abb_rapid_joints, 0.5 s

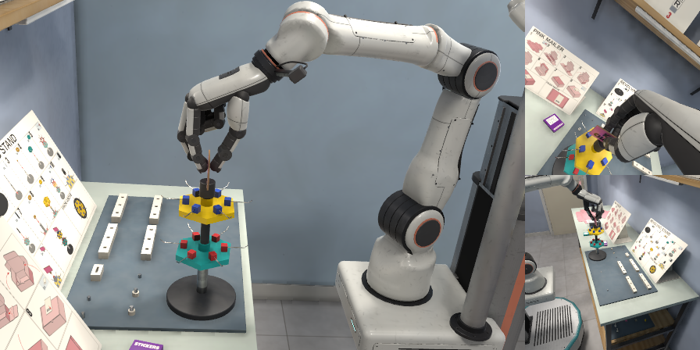R joints -20 -17 102 -33 66 8, 532 141 320, 8 3 -100, 100 -2 8, 3, tips 21 53 176, 34 77 178, 9 78 178, -15 61 79, -31 59 72. Torso joints 334. Base. Camera 543 1111 721, -11 -91 -40, -99 8 9
MoveAbsJ [-19.9,-17.3,102.2,-33.1,65.5,7.7], vmax, fine, tool0;
g_MoveTo 3.1;
Set_thumb [21.2,53.1,176.1];
Set_index [34.0,77.2,177.9];
Set_middle [8.7,77.8,177.8];
Set_ring [-14.7,61.0,79.2];
Set_little [-31.2,59.5,72.1];
Set_torso [333.9];
Set_base [0.0,0.0,0.0];

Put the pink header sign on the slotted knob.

g_MoveTo 42.6;
Set_thumb [21.1,34.2,176.1];
Set_index [34.0,97.9,177.8];
Set_middle [8.7,98.6,177.7];
Set_ring [-13.5,56.3,88.5];
Set_little [-30.4,55.9,83.0];
Set_base [0.0,0.1,0.0];
